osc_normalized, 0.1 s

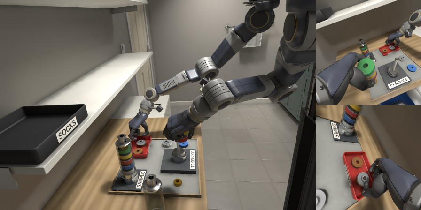R 634 -156 51, 0 0 -100, 72 69 0, 21, tips 17 22 107, 17 72 108, 6 44 74, -10 41 66, -21 39 60. L 400 103 232, 0 -38 -93, -100 0 0, 41, tips 14 -17 124, 23 -73 125, 6 -74 125, -10 -43 56, -22 -42 51. Base. Camera 346 735 632, 18 -90 -40, -98 -15 -10

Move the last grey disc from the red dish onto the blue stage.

[0.000, -0.002, -0.039, 0.000, 0.000, 0.009, 0.56, 0.000, 0.000, 0.000, 0.000, 0.000, 0.000, 0.000, 0.000, 0.000, 0.000, 0.000, 0.000, 0.000, 0.000, 0.000, 0.000, 0.000, 0.000, 0.000, 0.000, 0.000, 0.46, 0.000, 0.000, 0.000, 0.000, 0.000, 0.000, 0.000, 0.000, 0.000, 0.000, 0.000, 0.000, 0.000, 0.000, 0.000, 0.000, 0.000, 0.000]
